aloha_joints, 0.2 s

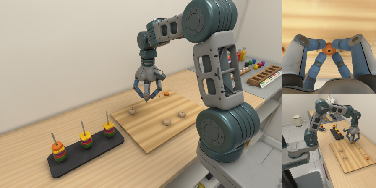R joints 9 1 20 97 0 63 -53, 614 -89 108, 1 0 -100, 72 69 0, 25, tips 0 -22 156, 22 0 156, 0 22 156, -22 0 156. Torso joints 581. Base. Camera 115 343 516, 67 -53 -52, -62 -78 -1
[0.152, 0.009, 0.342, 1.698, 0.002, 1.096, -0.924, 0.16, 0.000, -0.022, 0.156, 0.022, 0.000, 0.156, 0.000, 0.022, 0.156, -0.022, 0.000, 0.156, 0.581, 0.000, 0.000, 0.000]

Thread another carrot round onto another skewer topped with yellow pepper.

[0.082, -0.014, 0.278, 1.697, 0.002, 1.165, -0.831, 0.07, 0.000, -0.013, 0.152, 0.007, 0.000, 0.149, 0.000, 0.007, 0.149, -0.007, 0.000, 0.149, 0.581, 0.000, 0.000, 0.000]
